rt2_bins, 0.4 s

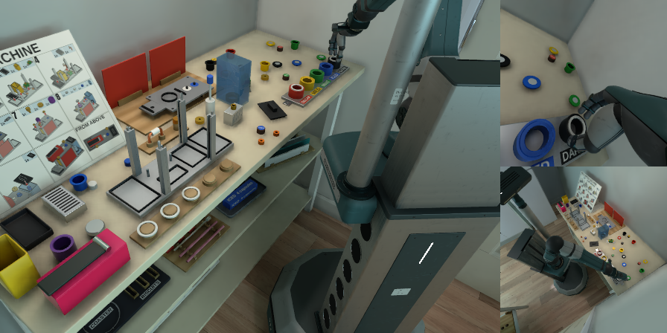R 624 34 893, 1 0 -100, 100 3 1, 44, tips 15 17 124, 24 76 125, 6 76 125. Base. Camera -626 501 1471, 74 -11 -66, -9 -99 7

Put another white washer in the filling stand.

0 104 147 150 128 128 139 109 128 127 128 128 129 128 128 129 128 128 128 128
